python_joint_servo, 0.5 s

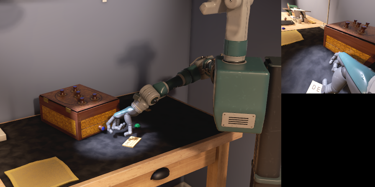R joints 36 73 -61 117 -142 38 -98, 501 -209 28, 10 47 -88, 97 -22 -1, 34, tips 16 13 110, 16 81 112, 6 44 74, -10 40 66, -21 39 60. Torso joints 745. Camera 148 1267 759, 16 -93 -34, -99 -17 0
arm.servo_j([0.631, 1.273, -1.057, 2.051, -2.470, 0.657, -1.705])
arm.gripper.move(0.034)
arm.move_thumb(0.016, 0.013, 0.110)
arm.move_index(0.016, 0.081, 0.112)
arm.move_middle(0.006, 0.044, 0.074)
arm.move_ring(-0.010, 0.040, 0.066)
arm.move_little(-0.021, 0.039, 0.060)
torso.move(0.745)

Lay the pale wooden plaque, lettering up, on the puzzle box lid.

arm.servo_j([0.555, 1.385, -1.041, 2.210, -2.582, 0.685, -1.578])
arm.move_middle(0.006, 0.044, 0.075)
arm.move_ring(-0.010, 0.040, 0.067)
